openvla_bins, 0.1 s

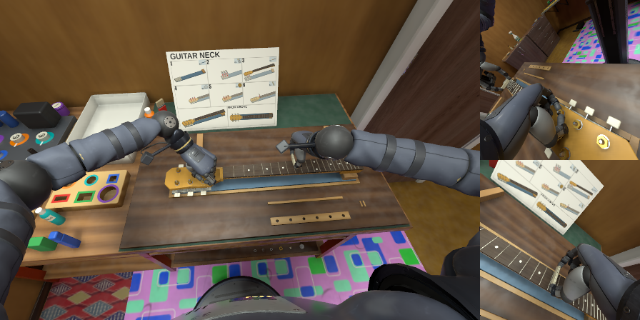R 173 -6 651, -1 59 81, -8 -81 58, 24, tips 15 19 124, 15 72 126, 6 44 63, -10 43 56, -22 42 51. L -116 70 675, 3 60 80, -86 -39 32, 1, tips 19 -34 106, 18 -57 109, 6 -43 66, -10 -40 59, -21 -39 53. Base. Head -9 54. Camera 1493, 0 -59 -81

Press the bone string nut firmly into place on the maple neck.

128 128 128 128 128 128 24 128 128 128 128 128 128 128 128 128 128 128 128 128 128 128 128 128 128 128 136 141 0 128 128 128 128 128 128 128 128 127 128 128 128 128 128 128 128 128 128 128 128
